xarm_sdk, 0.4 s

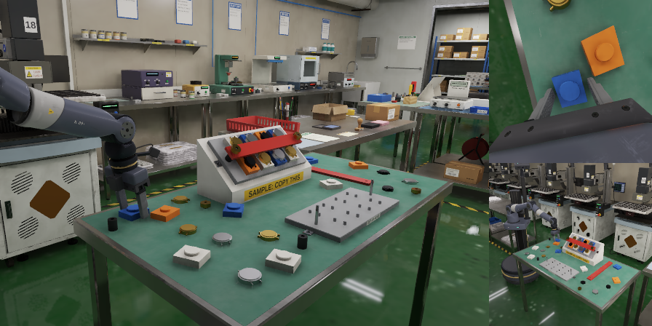R 413 607 16, 9 14 -99, 85 -52 0, 66. Base. Camera 725 -298 404, -3 96 -27, 100 4 3
arm.set_servo_cartesian([412.9, 607.5, 16.4, 179.9, -9.8, 58.7])
arm.set_gripper_position(510)
base.move(0.0, 0.0, 0.0)

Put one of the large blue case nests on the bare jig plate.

arm.set_servo_cartesian([412.6, 607.3, 16.2, 179.6, -10.0, 58.7])
arm.set_gripper_position(296)
